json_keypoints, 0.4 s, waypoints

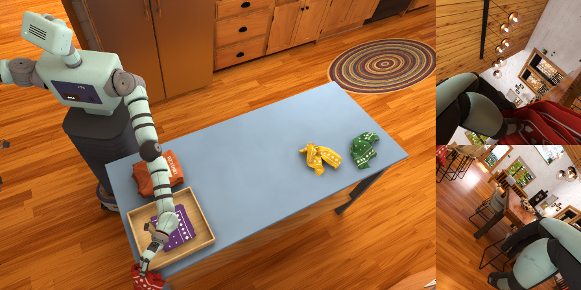R 507 -214 1012, 31 15 -94, 85 41 34, 32, tips 12 18 104, 18 62 105, 4 62 106. L 744 443 978, 78 -15 -61, -60 11 -79, 0, tips 13 -28 105, 17 -41 105, 4 -42 106. Base. Camera 919 704 2098, -56 -5 -82, -13 99 3
{"right": {"points": [470.7, -232.2, 1125.2, 485.6, -224.7, 1003.5, 529.3, -203.6, 1021.1], "thumb": [12.5, 17.5, 104.4], "index": [17.9, 61.8, 105.3], "middle": [3.5, 61.6, 105.5]}, "left": {"points": [650.9, 460.6, 1051.5, 738.0, 443.9, 970.1, 750.2, 441.6, 986.1], "thumb": [12.8, -28.2, 105.2], "index": [17.4, -40.7, 105.0], "middle": [4.2, -41.5, 106.1]}, "base": [0.0, 0.0, 0.000]}

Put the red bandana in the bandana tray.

{"right": {"points": [470.0, -231.8, 1125.4, 484.8, -224.2, 1003.8, 528.7, -203.0, 1021.5], "thumb": [12.6, 17.6, 104.4], "index": [17.9, 61.9, 105.3], "middle": [3.5, 61.7, 105.5]}, "left": {"points": [537.2, 481.9, 1019.6, 615.6, 467.2, 929.4, 629.2, 464.7, 943.8], "thumb": [15.0, -49.3, 97.5], "index": [16.2, -27.6, 99.1], "middle": [4.2, -33.9, 102.1]}, "base": [0.1, -0.1, -0.001]}
